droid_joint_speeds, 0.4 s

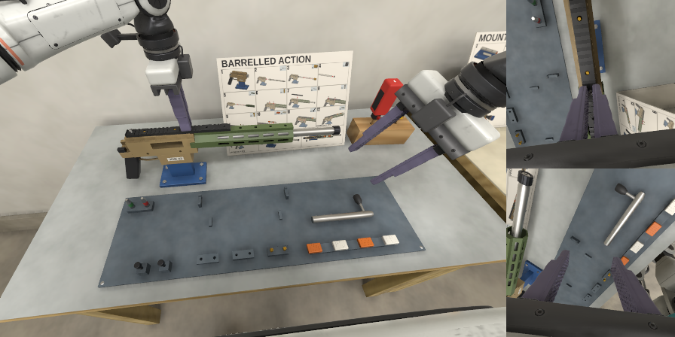R joints 102 79 -91 122 106 -77 -69, 399 -265 1023, 16 34 -92, -90 -32 -28, 66. L joints 97 16 -91 60 95 -94 -46, 580 116 1005, 0 0 -100, 100 1 0, 8. Torso joints 381. Base. Head -6 51. Camera 145 -8 1345, 63 -6 -78, -10 -99 0

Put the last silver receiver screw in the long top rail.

[0.00, 0.00, 0.00, 0.00, 0.00, 0.00, 0.00, 0.48, 0.01, 0.00, 0.00, 0.00, 0.00, -0.01, 0.00, 0.83, 0.000, 0.000, 0.000, 0.000, 0.00, 0.00]
